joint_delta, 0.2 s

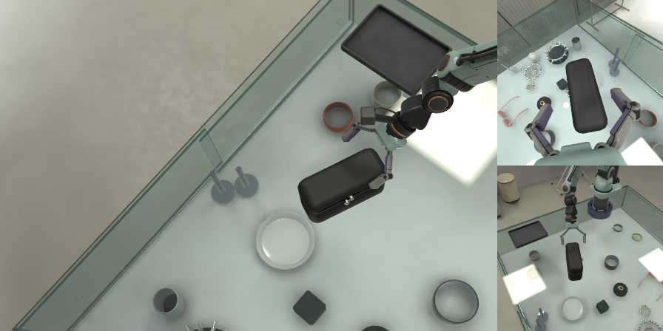R joints 69 35 -1 117 -32 -6 -41, 272 -366 151, 65 -28 -71, -39 -92 0, 92. Camera 602 -122 1256, -17 -33 -93, -66 74 -15

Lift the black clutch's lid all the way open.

R500522499496498485490500
